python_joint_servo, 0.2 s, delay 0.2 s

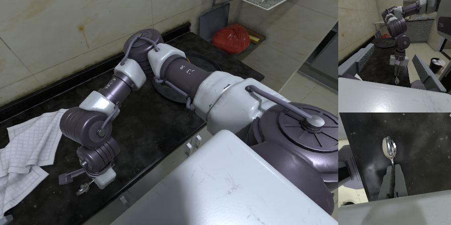R joints 80 9 -104 121 -66 -32 -81, 370 54 752, 17 30 -94, 97 8 21, 6. L joints -3 63 11 126 -48 45 -139, 358 179 1008, 7 -100 -7, -95 -4 -32, 104. Torso joints 646. Camera 109 -44 1346, 43 -37 -82, -64 -77 0
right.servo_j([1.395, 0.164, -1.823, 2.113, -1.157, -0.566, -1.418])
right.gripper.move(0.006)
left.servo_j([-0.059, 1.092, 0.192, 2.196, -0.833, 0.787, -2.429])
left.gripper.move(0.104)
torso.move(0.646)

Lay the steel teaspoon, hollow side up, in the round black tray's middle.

right.servo_j([1.433, 0.159, -1.805, 2.148, -1.185, -0.537, -1.365])
right.gripper.move(0.007)
left.servo_j([-0.059, 1.092, 0.193, 2.197, -0.832, 0.787, -2.429])
